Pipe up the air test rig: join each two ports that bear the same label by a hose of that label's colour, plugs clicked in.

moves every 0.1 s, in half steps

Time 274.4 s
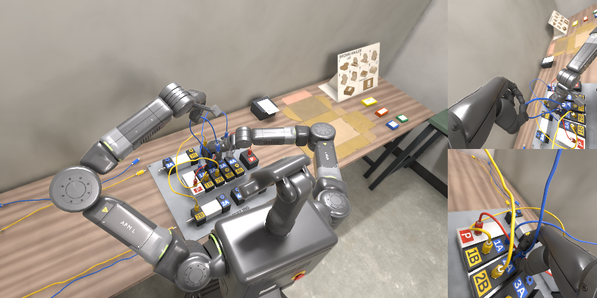C549 R508742434488599488409494541006t514534624i524552625m506558625r490543556l478541551e613682424 L493655415506598518471519406000t518461607i520448609m507455563r490457556l478458551e431630327

R501498498t501499500i501508500m500506500r500498507l500499503
Rt501491500i500515500m501511500r500498506l500499505
Rt500489501i500514501m500511501l501499504
Ri499510500m500507500r500500502
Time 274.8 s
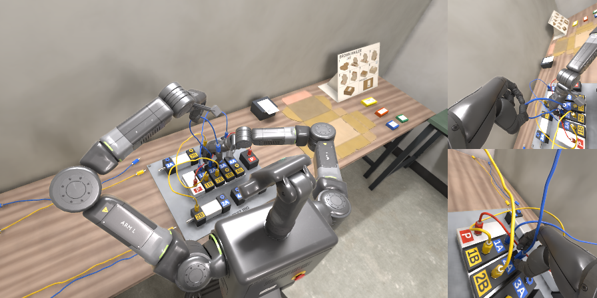C549 R508742434488599488409494541025t515527624i524566625m506568625r490540562l478540556e613682424 L493655415506598518471519406000t518461607i520448609m507455563r490457556l478458551e431630327

Rt500497500m500502500r500500502l500500502
Ri500501500r500500502l500500502
Rr500500502
Rr500500502l501500502
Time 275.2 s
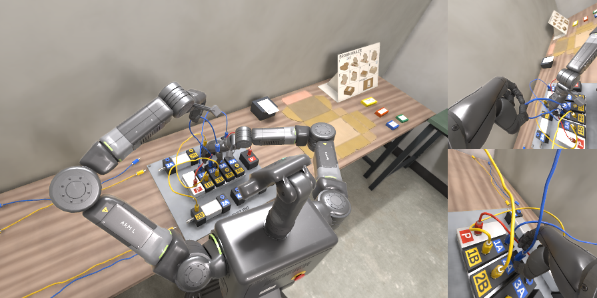C549 R508742434488599488409494541030t515524624i524569625m506570625r490540564l478540558e613682424 L493655415506598518471519406000t518461607i520448609m507455563r490457556l478458551e431630327

hold
hold
R502494501l500499501
R506478508
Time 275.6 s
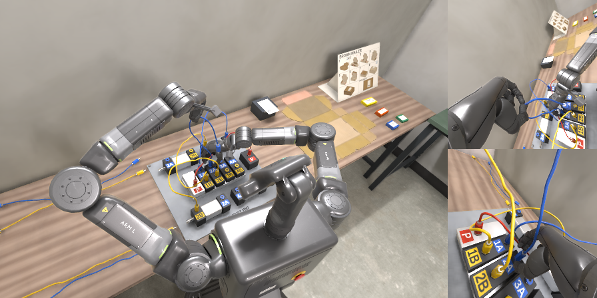C549 R508741434488599488409494541030t515524624i524569625m506570625r490540566l479539559e613682424 L493655415506598518471519406000t518461607i520448609m507455563r490457556l478458551e431630327

R511460517
R518444521
R527436514e525466494
R539426497e540460488
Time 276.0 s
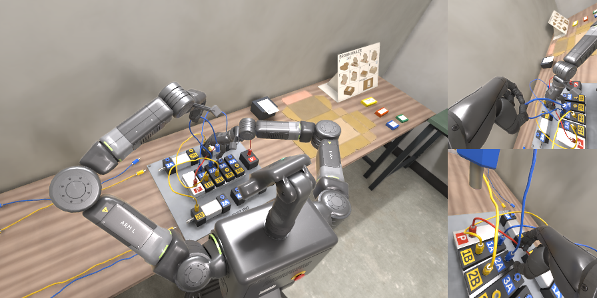C549 R511731438488599488409494541030t515524624i524569625m506570625r490540566l478539560e617677423 L493655415506598518471519406000t518461607i520448609m507455563r490457556l478458551e431630327

R551420480e553464482
R559416472e559462476
R557416469497502497500
R550412473491506490500
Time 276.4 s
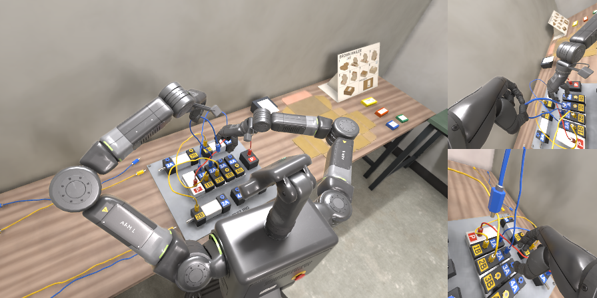C549 R523714433488599488409494541030t515524624i524569625m506570625r490540566l478539560e629669419 L493655415506598518471519406000t518461607i520448609m507455563r490457556l478458551e431630327

R540410476484508484500
R524412479480510478500
R506422477479510476500
R473440469483508481500
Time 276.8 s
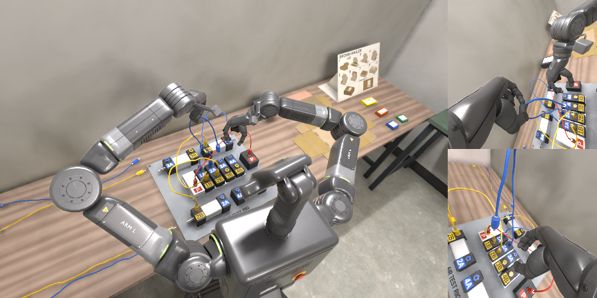C549 R529697428500597476413512547030t515524624i524569625m506570625r490540566l478539560e627659418 L493655415506598518471519406000t518461607i520448609m507455563r490457556l478458551e431630327

R450460466489506488500e435454511
R450480472494504494500e444466508
R464494481e464486507
R484498490500500500500
